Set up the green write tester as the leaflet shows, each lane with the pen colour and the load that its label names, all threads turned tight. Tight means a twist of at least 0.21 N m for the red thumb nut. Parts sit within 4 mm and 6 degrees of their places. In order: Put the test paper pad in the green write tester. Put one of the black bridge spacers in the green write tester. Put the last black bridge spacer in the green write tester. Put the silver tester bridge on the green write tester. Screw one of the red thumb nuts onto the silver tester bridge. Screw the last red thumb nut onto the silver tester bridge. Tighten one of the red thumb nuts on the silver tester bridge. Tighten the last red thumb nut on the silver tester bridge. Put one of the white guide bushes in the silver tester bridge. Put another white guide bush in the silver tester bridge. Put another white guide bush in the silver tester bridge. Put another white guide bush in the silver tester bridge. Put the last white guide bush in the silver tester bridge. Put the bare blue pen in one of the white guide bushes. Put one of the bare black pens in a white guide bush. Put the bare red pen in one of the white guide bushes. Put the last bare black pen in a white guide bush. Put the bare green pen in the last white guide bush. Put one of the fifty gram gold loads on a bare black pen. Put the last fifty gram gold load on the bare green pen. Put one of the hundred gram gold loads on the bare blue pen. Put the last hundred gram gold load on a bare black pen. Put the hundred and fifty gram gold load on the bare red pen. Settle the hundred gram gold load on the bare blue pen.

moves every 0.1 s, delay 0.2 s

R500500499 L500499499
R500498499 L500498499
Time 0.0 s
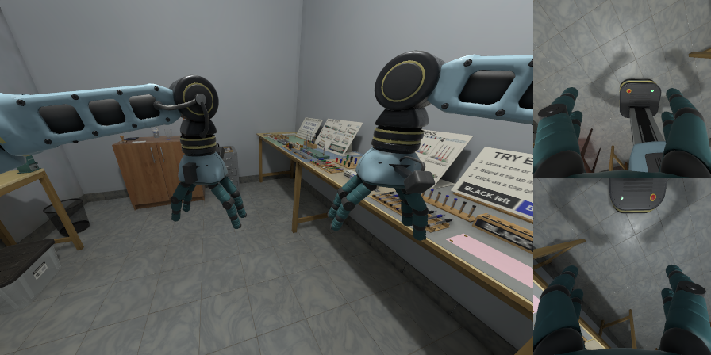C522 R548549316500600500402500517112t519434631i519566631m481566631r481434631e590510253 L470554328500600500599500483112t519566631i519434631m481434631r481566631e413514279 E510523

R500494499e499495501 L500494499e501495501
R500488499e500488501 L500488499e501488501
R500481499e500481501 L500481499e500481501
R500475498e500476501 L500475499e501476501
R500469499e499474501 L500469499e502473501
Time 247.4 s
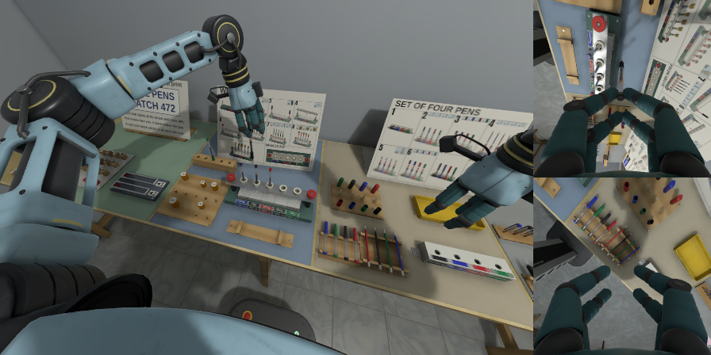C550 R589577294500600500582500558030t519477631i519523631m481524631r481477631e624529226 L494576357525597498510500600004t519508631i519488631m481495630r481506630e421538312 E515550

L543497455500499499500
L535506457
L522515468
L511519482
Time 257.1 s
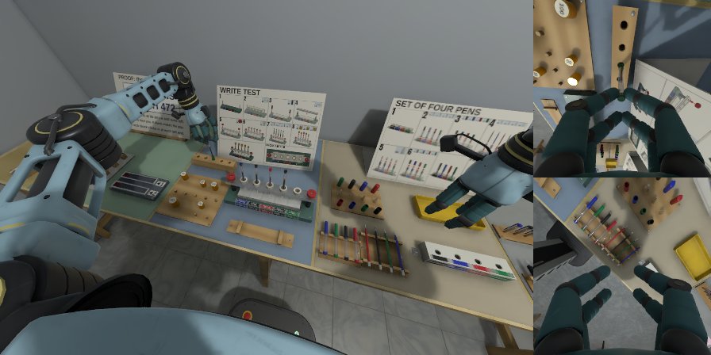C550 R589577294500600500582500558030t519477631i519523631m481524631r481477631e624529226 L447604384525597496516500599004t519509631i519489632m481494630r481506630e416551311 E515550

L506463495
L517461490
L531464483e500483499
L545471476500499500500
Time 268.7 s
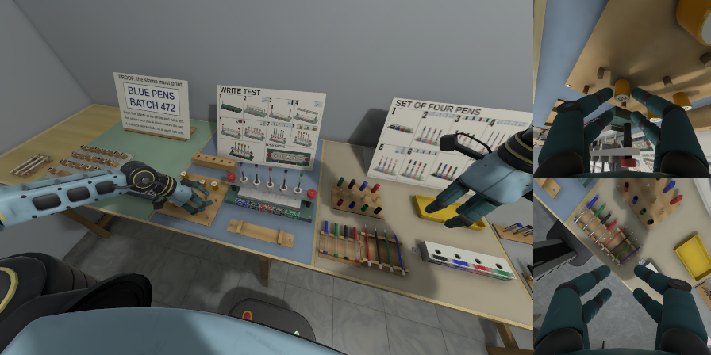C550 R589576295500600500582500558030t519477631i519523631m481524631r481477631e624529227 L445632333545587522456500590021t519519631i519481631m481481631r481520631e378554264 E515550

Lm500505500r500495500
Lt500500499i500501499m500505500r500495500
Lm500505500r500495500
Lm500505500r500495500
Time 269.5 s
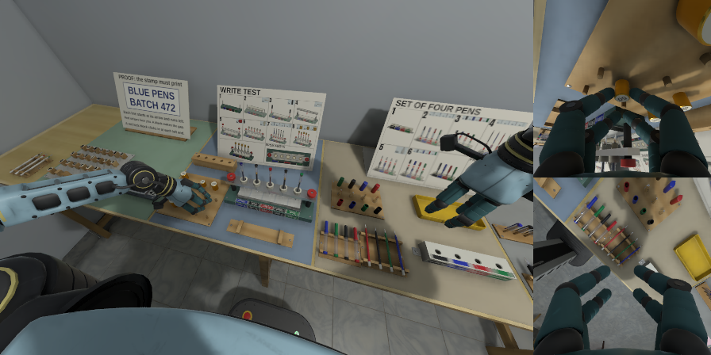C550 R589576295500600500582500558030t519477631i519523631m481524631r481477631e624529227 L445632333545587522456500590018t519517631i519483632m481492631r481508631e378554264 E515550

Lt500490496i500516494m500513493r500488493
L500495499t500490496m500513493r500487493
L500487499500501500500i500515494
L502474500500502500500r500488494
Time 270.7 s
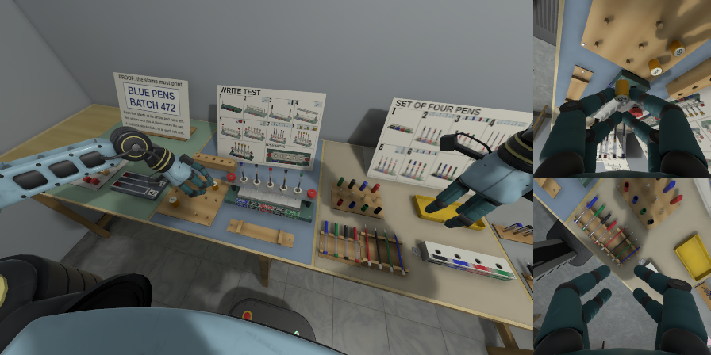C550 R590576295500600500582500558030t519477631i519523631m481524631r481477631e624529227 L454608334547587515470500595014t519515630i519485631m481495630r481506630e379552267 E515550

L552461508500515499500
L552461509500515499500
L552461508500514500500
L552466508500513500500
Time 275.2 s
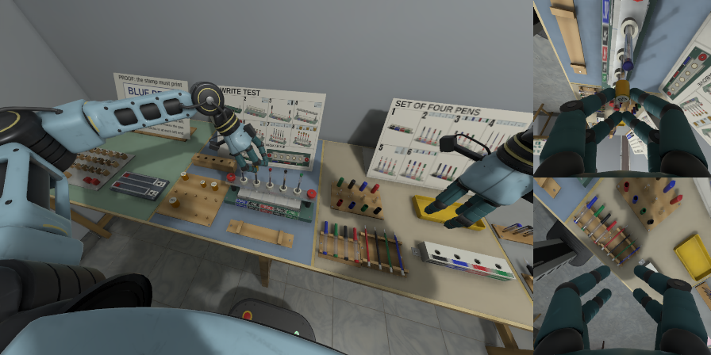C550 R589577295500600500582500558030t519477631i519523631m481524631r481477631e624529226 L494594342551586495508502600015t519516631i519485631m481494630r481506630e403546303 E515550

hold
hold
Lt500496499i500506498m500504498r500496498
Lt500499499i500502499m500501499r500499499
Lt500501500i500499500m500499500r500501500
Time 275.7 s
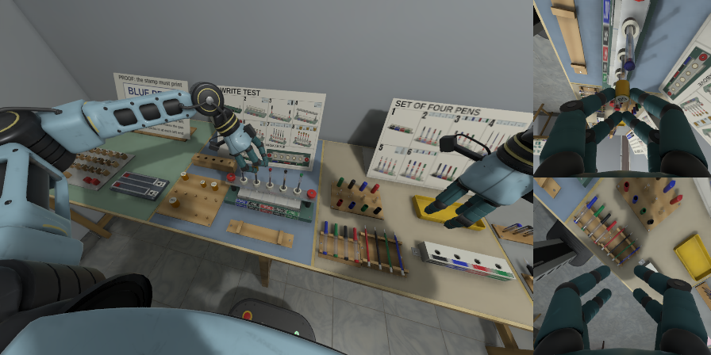C550 R589577295500600500582500558030t519477631i519523631m481524631r481477631e624529226 L494594342551586495508502600015t519516631i519484631m481494630r481506630e402546303 E515550

Lt500503500i500497500m500497500r500503500
Lt500505500i500495500m500495500r500505500
Lt500512500i500489500m500484500r500516500
Lt500507500i500493500m500484501r500515501
Lt500503501i500496500
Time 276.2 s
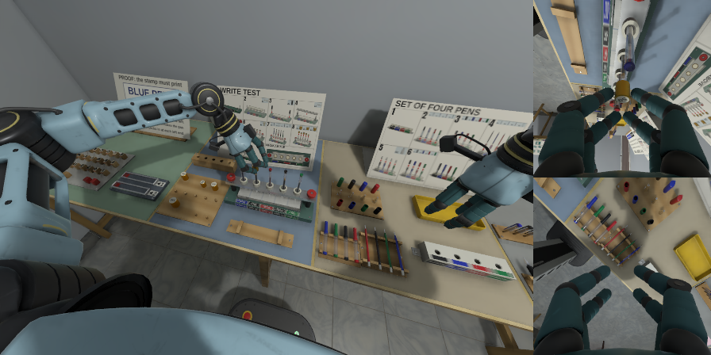C550 R589577295500600500582500558030t519477631i519523631m481524631r481477631e624529226 L494594342551586494508502600024t519520631i519480631m481490630r481510630e402546302 E515550

Lt500499500r500506500
hold
L499498499
L499491499500499500500
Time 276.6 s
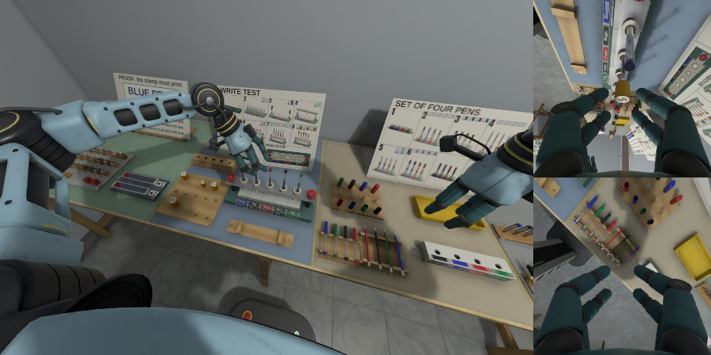C550 R589577295500600500582500558030t519477631i519523631m481524631r481477631e624529226 L495594342551586494508502600034t519526631i519475631m481476631r481524631e402546302 E515550

L497484499500498500500
L485481503500494500500
L471483507500489500500
L455492512500483500500
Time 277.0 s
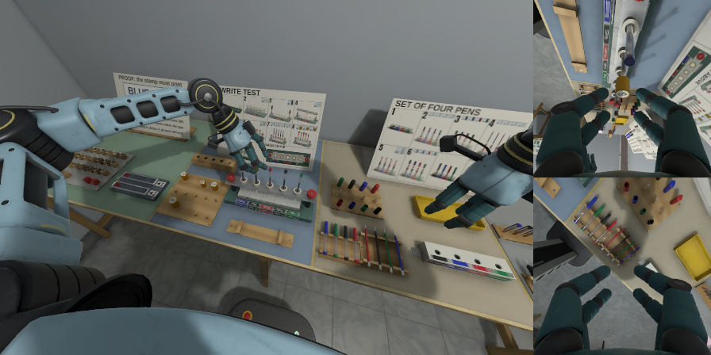C550 R589577294500600500582500558030t519477631i519523631m481524631r481477631e624529226 L494591342551586495506502600034t519525631i519475631m481475631r481525631e402545302 E515550

L445503516501478500500
L439512517501475500500
L437517518500472501500
L437518517500470501500
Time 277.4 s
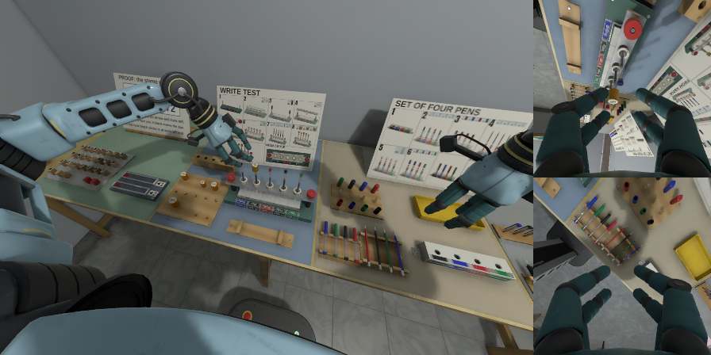C550 R589577294500600500582500558030t519477631i519523631m481524631r481477631e624529226 L480589346551586506487501599034t519525631i519475631m481475631r481525631e394546295 E515550

L438519517500469501500
L440523517500469501500
L443528516500469501500
L450538514500471502500
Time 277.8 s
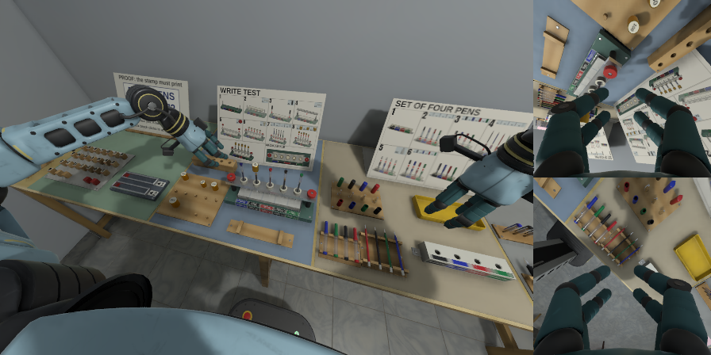C550 R589577295500600500582500557030t519477631i519523631m481524631r481477631e624529226 L459595352546586522455501589034t519525631i519475631m481475631r481525631e385549283 E515550

L460547511500472502500
L473554507500476501500
L484554504501479501500
L493546501501486501500
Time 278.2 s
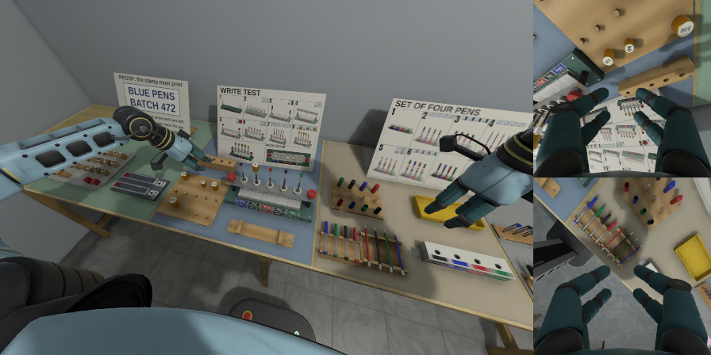C550 R590577295500600500582500558030t519477631i519523631m481524631r481477631e624529227 L443608358535587535428501569034t519525631i519475631m481475631r481525631e382552275 E515550

L498534499
L500520499500497500500
hold
hold
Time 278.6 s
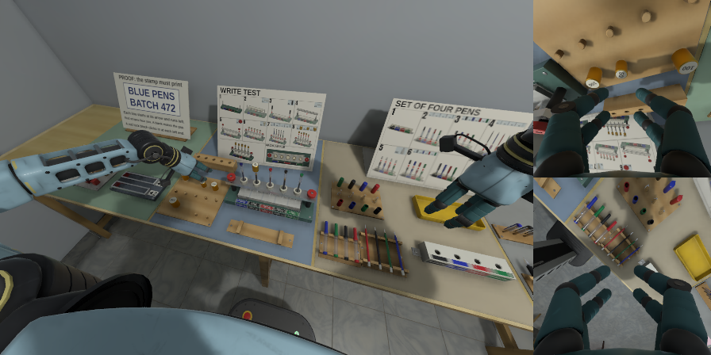C550 R589577295500600500582500558030t519477631i519523631m481524631r481477631e624529226 L440623358529587541418500558034t519525631i519475631m481475631r481525631e382554275 E515550

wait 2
L501499499
L501501499
L501507499501499500500
L502516499
L501521499501499501500
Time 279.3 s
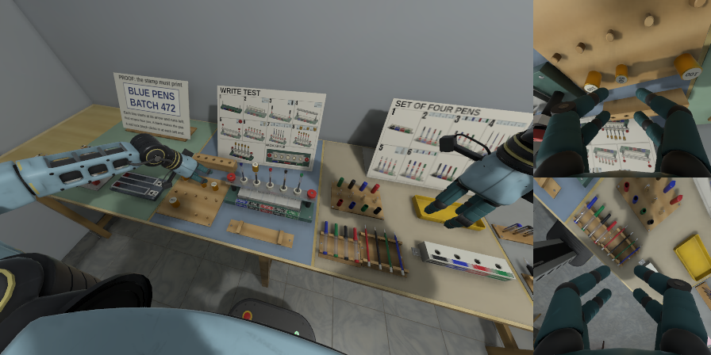C550 R589577295500600500582500558030t519477631i519523631m481524631r481477631e624529226 L440624358529587541418501557034t519525631i519475631m481475631r481525631e382554276 E515550

L501522499
L500515498
L500508498
hold
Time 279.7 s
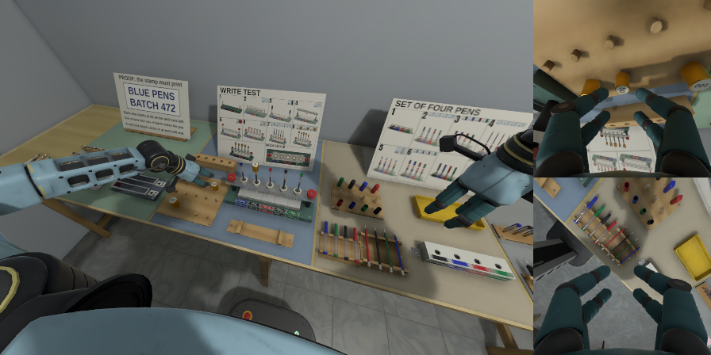C550 R589577295500600500582500558030t519477631i519523631m481524631r481477631e624529226 L440630358528587542417500556034t519525631i519475631m481475631r481525631e383555278 E515550

hold
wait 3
L501499500
hold
hold
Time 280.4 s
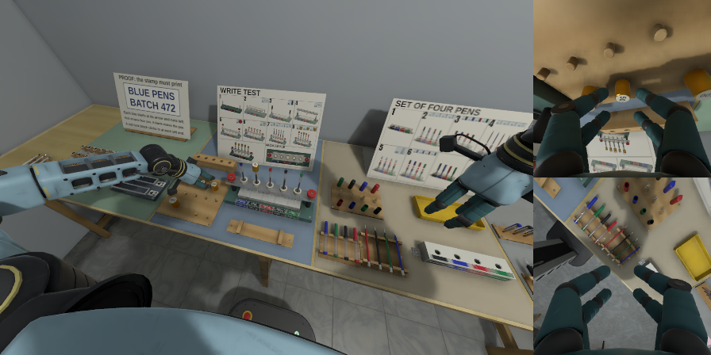C550 R589577295500600500582500558030t519477631i519523631m481524631r481477631e624529226 L440633358528587542417499556034t519525631i519475631m481475631r481525631e383555278 E515550

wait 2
Lt500495500i500505500m500505500r500495500
hold
Lt500495500i500505500m500506500
Lt500495500i500506500m500506500r500495500
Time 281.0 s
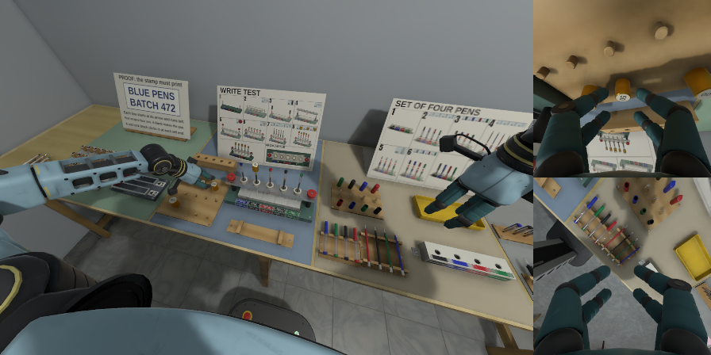C550 R589577295500600500582500558030t519477631i519523631m481524631r481477631e624529226 L440633358528587542417499556033t519524631i519475631m481476631r481524631e383555278 E515550

Lt500495500i500505500m500506500r500495500
Lt500495500i500505500m500506500
Lt500495500i500505500m500506500r500495500
Lt500501500i500501500m500506500r500495500
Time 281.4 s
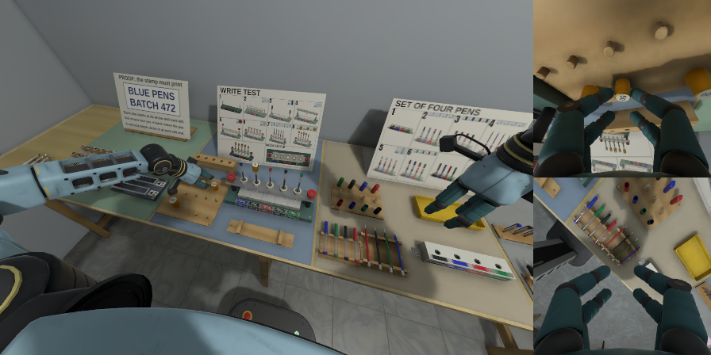C550 R589577295500600500582500558030t519477631i519523631m481524631r481477631e624529226 L440633358528587542417499556019t519518631i519482631m481483631r481518631e383555278 E515550

Lm500506500
Lm500506500r500495500
Lm500506500r500495500
hold
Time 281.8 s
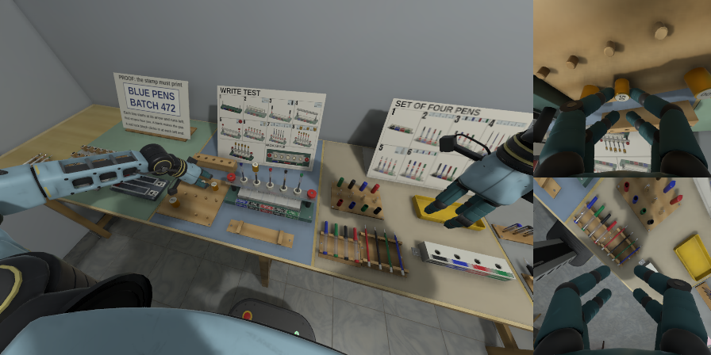C550 R589577295500600500582500558030t519477631i519523631m481524631r481477631e624529226 L440633358528587542417499556018t519517631i519483632m481490631r481513631e383555278 E515550

Lr500495500
Lr500495500
Lt500497499i500506498m500505497r500496498
Lt500493498i500512496m500511495r500491496
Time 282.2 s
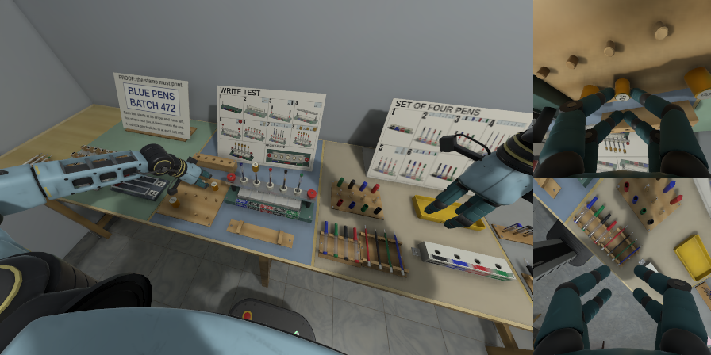C550 R589577295500600500582500558030t519477631i519523631m481524631r481477631e624529226 L440633358528587542417499556018t519518631i519483632m481494632r481508631e383555278 E515550

Lt500490496i500516493m500516491r500487492
Li500515494
L500494499t500490496m500515492r500486493
L500486499500501500500t500494498i500510496m500511495r500491496
L500471499500503500500t500497499i500506498m500507497r500494498
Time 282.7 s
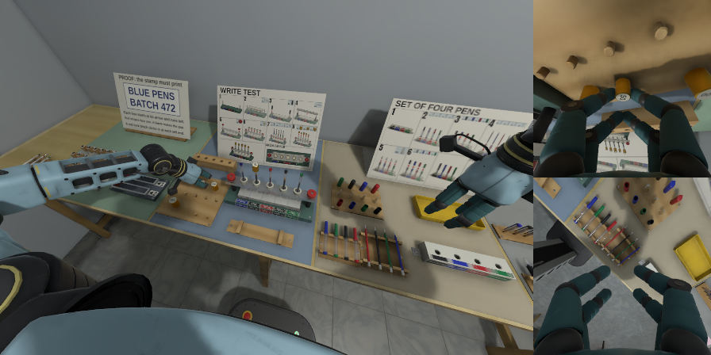C550 R589577295500600500582500558030t519477631i519523631m481524631r481477631e624529226 L440633358528587542417499556014t519516630i519486631m481496631r481507630e383555278 E515550

L501456498500506500500
L501443498500509500500t500496499i500508498r500493497
L502436498500512500500t500494499i500509497m500509496r500491496
L503433497500514500500t500493498i500511496m500511495r500490495
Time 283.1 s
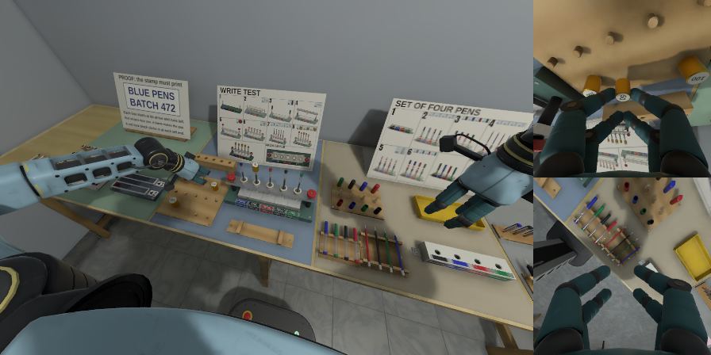C550 R589577295500600500582500558030t519477631i519523631m481524631r481477631e624529226 L440625358529587541419499558015t519516630i519485631m481496631r481508631e382554276 E515550

L508431496500516500500t500492497i500512495m500512494r500489494
L518435493500517500500t500492497i500514494m500513493r500487494
L532443490500518500500t500491497i500515494m500515493r500486494
Re500501501 L547455486500519500500e511489523
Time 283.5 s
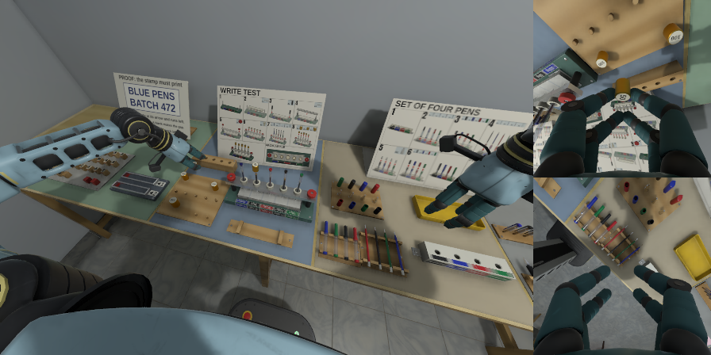C550 R589577295500600500582500557030t519477631i519523631m481524631r481477631e624529227 L441604358534587537428499569014t519516631i519485631m481496631r481508631e381552273 E515550

L558469483500519500500
L564479482500519500500m500514492r500486493
L566486480499519500500
L567489480500520500500
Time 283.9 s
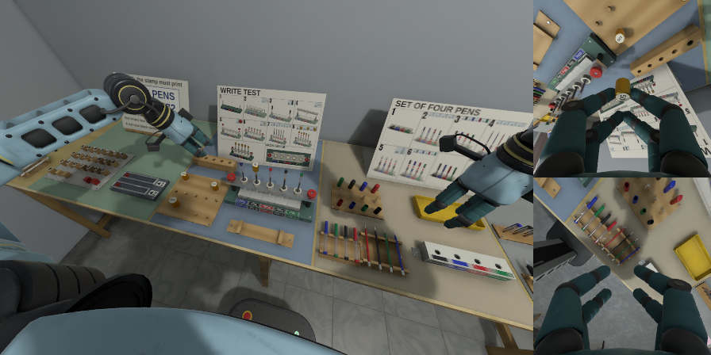C550 R589577295500600500582500558030t519477631i519523631m481524631r481477631e624529227 L455588354541587529444499583014t519516630i519486631m481497631r481508631e384549279 E515550

L567491480500520499500
L567491480500520499500e533487536
L567491480500519499500
L567491480500518500500
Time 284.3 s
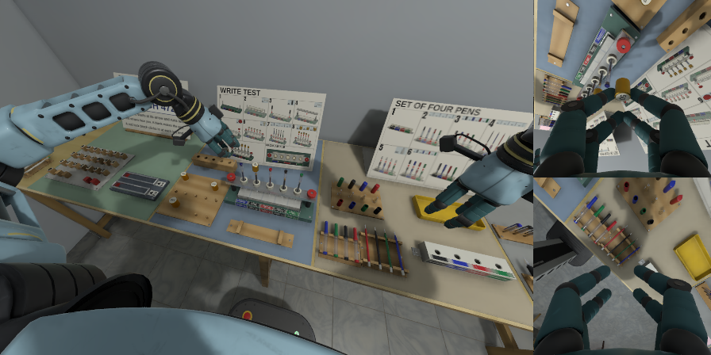C550 R589577295500600500582500558030t519477631i519523631m481524631r481477631e624529226 L477584348545587519463499593014t519516630i519486631m481497631r481508631e391545291 E515550

L567491479500518500500
L567491480500517499500
L567492480500516499500
L565496481500514499500
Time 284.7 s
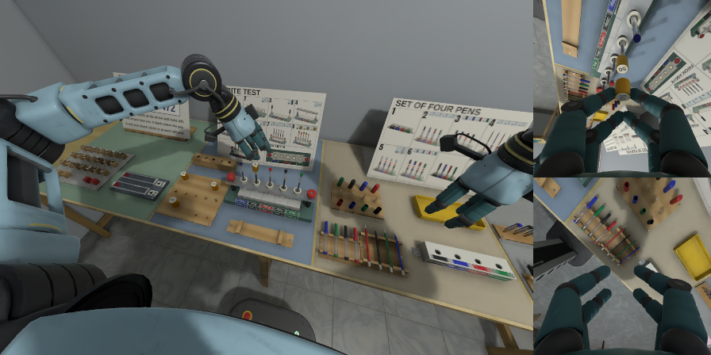C550 R589577295500600500582500558030t519477631i519523631m481524631r481477631e624529226 L499581342548587509484499599014t519516630i519486631m481497631r481508631e404540303 E515550

L562502482500513499500e551495520
L550510485500510499500
L532516490500507499500
L515516494
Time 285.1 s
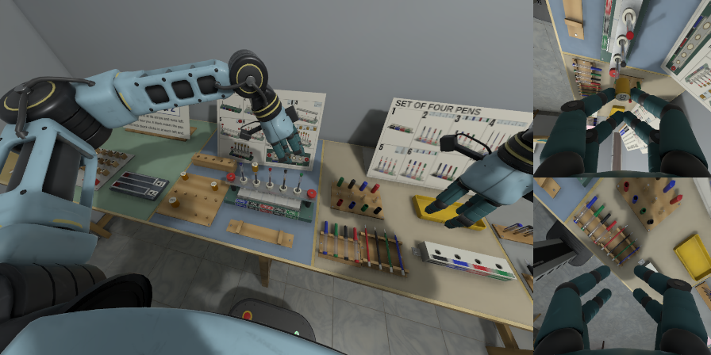C550 R589577294500600500582500558030t519477631i519523631m481524631r481477631e624529226 L520579336549587500501499600014t519516630i519486631m481497631r481508631e421538312 E515550

L504511498
Lt500493498i500513495m500512494r500488495
Lt500496499i500508497m500508496r500492497
Lt500497499i500506498m500506497r500494497
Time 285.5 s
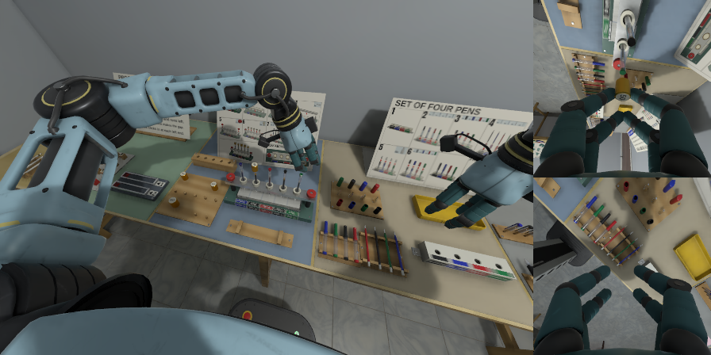C550 R589577294500600500582500558030t519477631i519523631m481524631r481477631e624529226 L529584333549587497507500600014t519516630i519486631m481497631r481508631e428539314 E515550

Lt500496499
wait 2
L498500499
hold
L498500499
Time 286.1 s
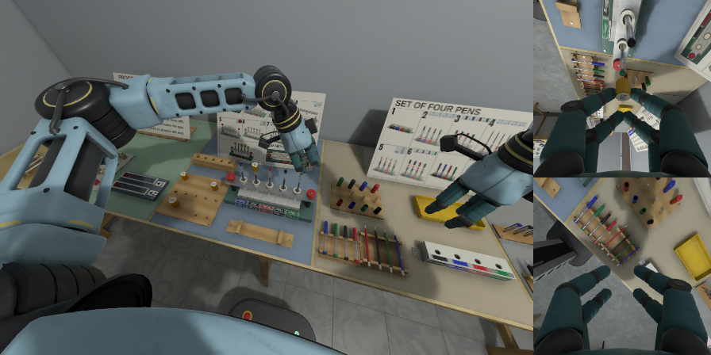C550 R589577294500600500582500558030t519477631i519523631m481524631r481477631e624529226 L529585333549587497507500600015t519517631i519485631m481496631r481508631e428539314 E515550

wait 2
L499504499t500496499i500506498r500494498
L500510499t500497499i500505498m500505498r500495498
L500515499
L500517499
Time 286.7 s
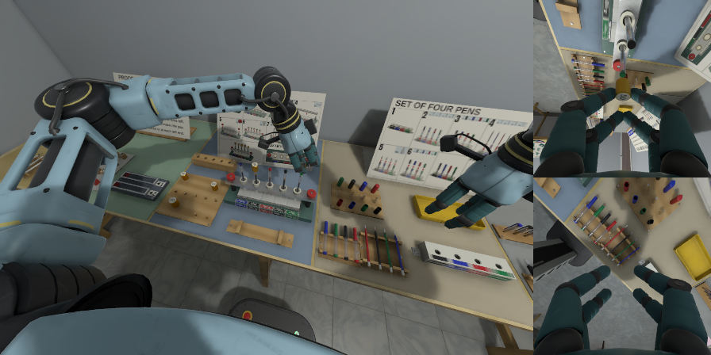C550 R589577294500600500582500558030t519477631i519523631m481524631r481477631e624529226 L529586333549587497507500600015t519517631i519485631m481496631r481508631e428540314 E515550

L499518499
L499517499
L500513498
L501507498
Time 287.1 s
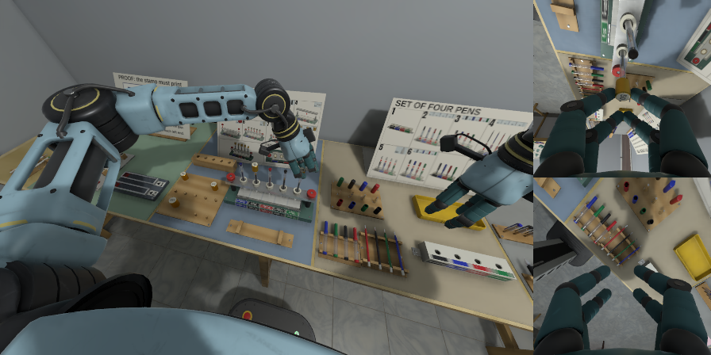C550 R589577294500600500582500558030t519477631i519523631m481524631r481477631e624529226 L529591333549587497507500600015t519517631i519485631m481496631r481508631e428542315 E515550

L502502498
L500500499
L497500500
L493500501
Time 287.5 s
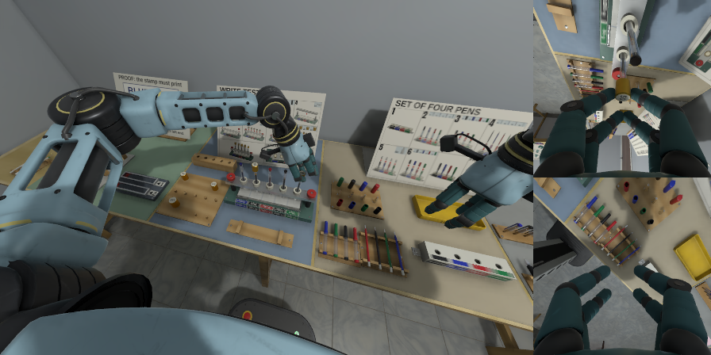C550 R589577294500600500582500558030t519477631i519523631m481524631r481477631e624529226 L530594333549587497507500600015t519517631i519485631m481496631r481508631e428543315 E515550

hold
hold
L500499500
L502499501
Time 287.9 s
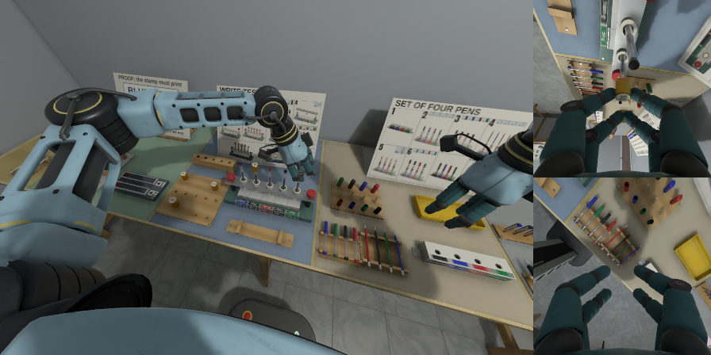C550 R589577294500600500582500558030t519477631i519523631m481524631r481477631e624529226 L528594334549587497507499600015t519517631i519485631m481496631r481508631e427543315 E515550

L503500503
hold
L499500498
L497499493
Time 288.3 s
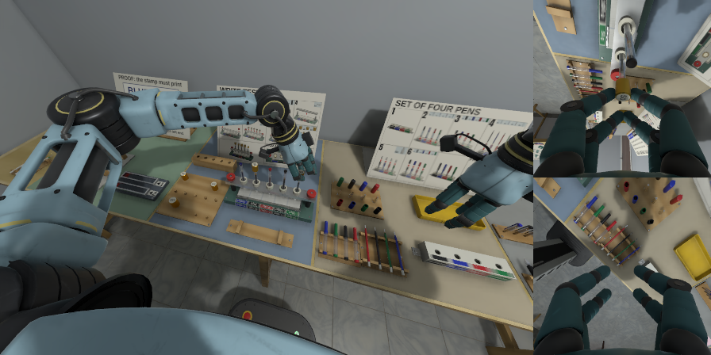C550 R589577294500600500582500558030t519477631i519523631m481524631r481477631e624529226 L529594334549587497507500600015t519517631i519485631m481496631r481508631e428543315 E515550

L497499493
hold
L499500498
hold
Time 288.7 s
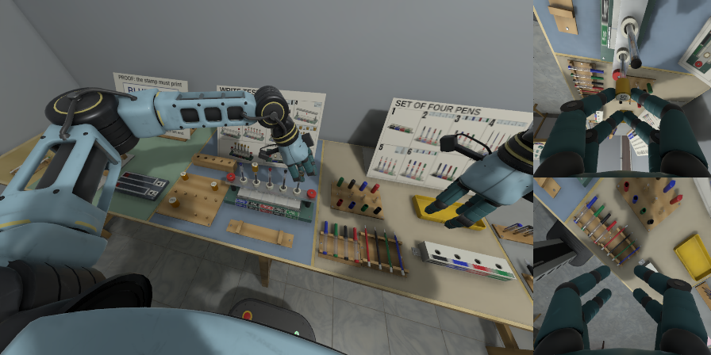C550 R589577294500600500582500558030t519477631i519523631m481524631r481477631e624529226 L529594333549587497507499600015t519517631i519485631m481496631r481508631e427543315 E515550

hold
hold
Lt500498500i500502500m500503499r500497499
Lt500501500i500499500m500501500r500501500
Lt500502500i500498500m500498500r500502500
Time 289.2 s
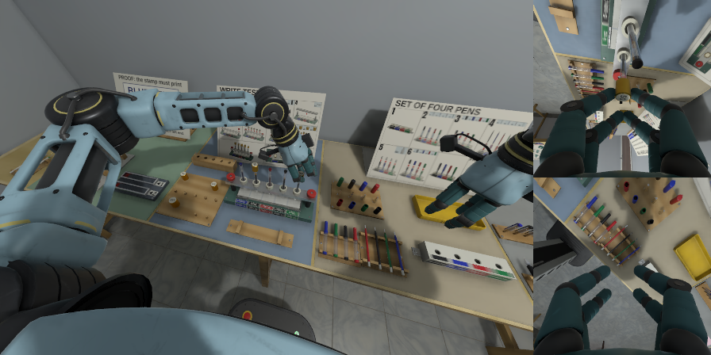C550 R589577294500600500582500558030t519477631i519523631m481524631r481477631e624529226 L529594333549587497507500600015t519517631i519485631m481496631r481508631e427543315 E515550

Lt500504500i500496500m500496500r500504500
Lt500510500i500490500m500484500r500514500
Lt500510500i500490500m500479500r500516500
Lt500505500
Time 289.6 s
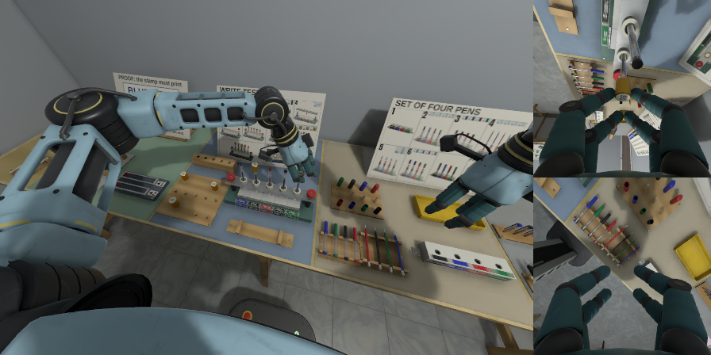C550 R589577294500600500582500558030t519477631i519523631m481524631r481477631e624529226 L529594333549587497507500600019t519519631i519483631m481494631r481511631e427543315 E515550

Lt500501500
hold
hold
L499494499r500501500
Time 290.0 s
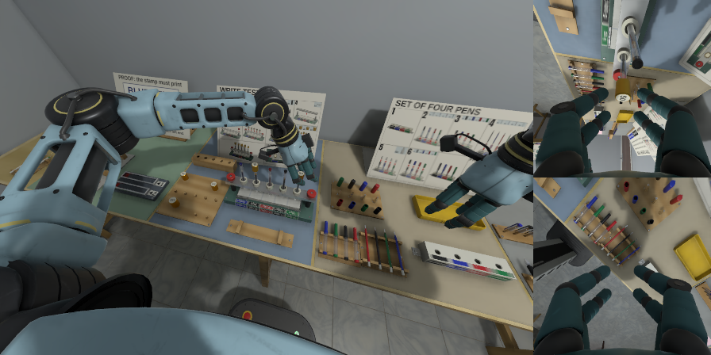C550 R589577294500600500582500558030t519477631i519523631m481524631r481477631e624529226 L529594333549587497507500600037t519527631i519474631m481475632r481525631e427543315 E515550

L499486499
L490479501
L474475505
L457479510
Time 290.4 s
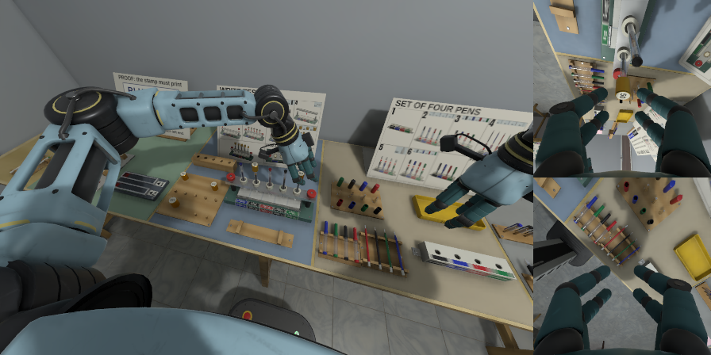C550 R589577294500600500582500558030t519477631i519523631m481524631r481477631e624529226 L529593333549587497507500600037t519527631i519473631m481473631r481527631e427543315 E515550

L443487514
L435495516
L431501517500501500500e453507476
L430504517e455506473
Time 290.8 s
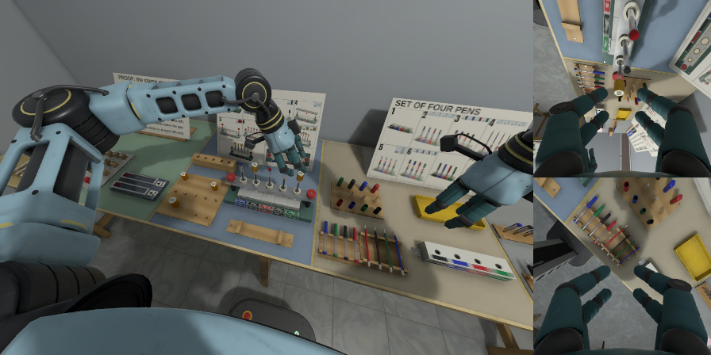C550 R589577294500600500582500558030t519477631i519523631m481524631r481477631e624529226 L518586336549587497507499600037t519527631i519473631m481473631r481527631e418542311 E515550

L430505517
L430504517
L430504517
L430505517
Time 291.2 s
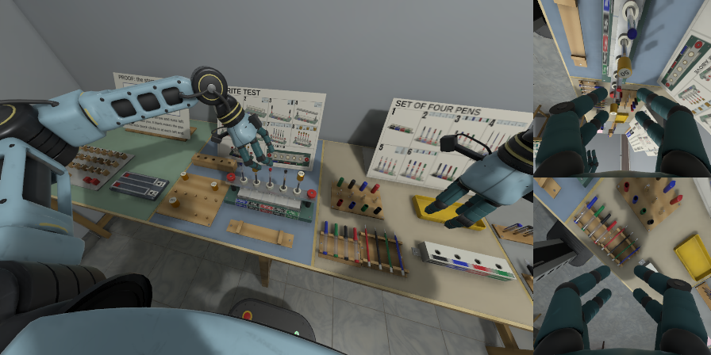C550 R589577294500600500582500558030t519477631i519523631m481524631r481477631e624529226 L495586341550587497507499600037t519527631i519473631m481473631r481527631e403544302 E515550

L431507517
L434515516
L439526515
L450541512
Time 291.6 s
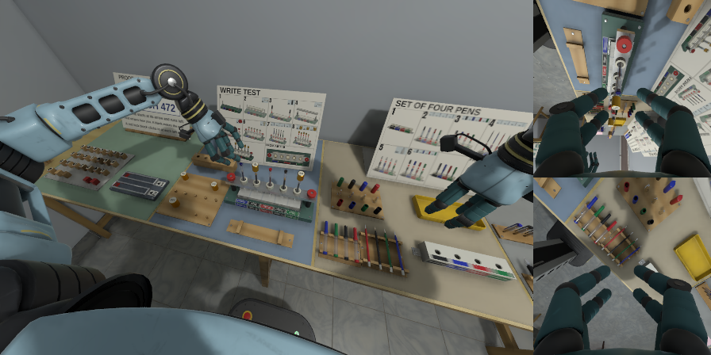C550 R589577295500600500582500558030t519477631i519523631m481524631r481477631e624529226 L473588347550587497507499600037t519527631i519473631m481473631r481527631e393547293 E515550

L465554508500500500500
L480562505
L491565502
L497558500
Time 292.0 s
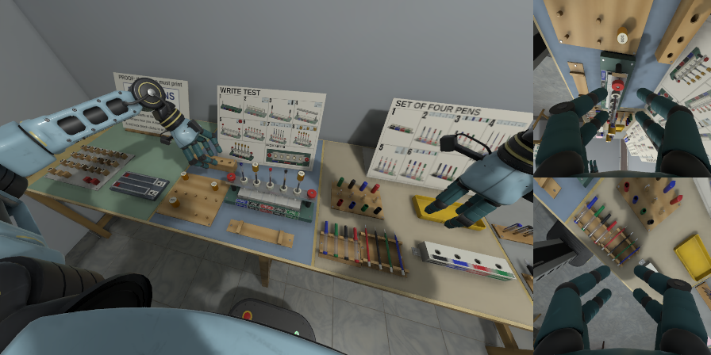C550 R589577295500600500582500558030t519477631i519523631m481524631r481477631e624529226 L455599351550586497508499600037t519527631i519473631m481473631r481527631e388551287 E515550

L499546499e504505506
L500530499e504503505
hold
hold
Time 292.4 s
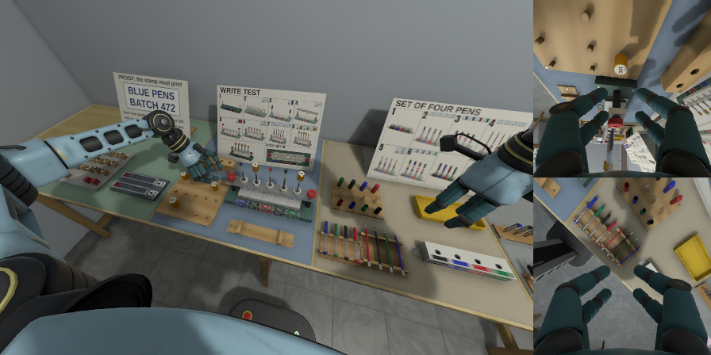C550 R589577295500600500582500558030t519477631i519523631m481524631r481477631e624529226 L453619352550586496508500600037t519527631i519473631m481473631r481527631e389555288 E515550

hold
hold
hold
hold
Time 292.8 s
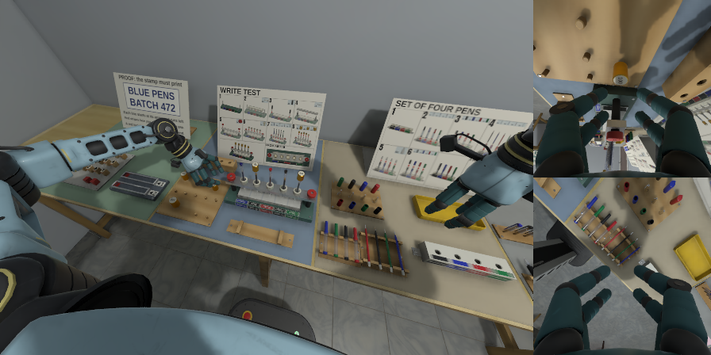C550 R589577295500600500582500558030t519477631i519523631m481524631r481477631e624529226 L453623352550586497508499600037t519527631i519473631m481473631r481527631e389555289 E515550

hold
L501499498
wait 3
L500508499499500500500
L500516498
L500523498
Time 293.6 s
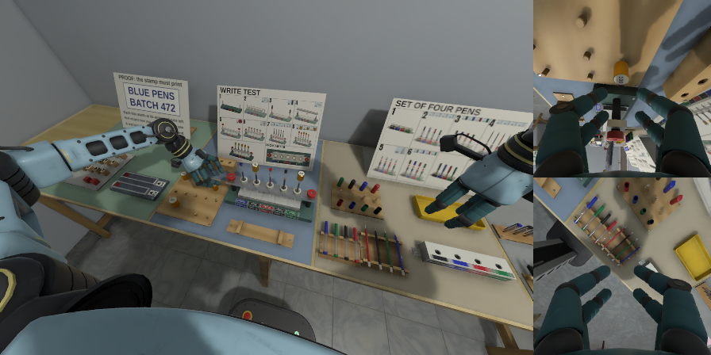C550 R589577295500600500582500558030t519477631i519523631m481524631r481477631e624529226 L453623352550586497508499600037t519527631i519473631m481473631r481527631e389555289 E515550

L500522498
L500516499
hold
hold
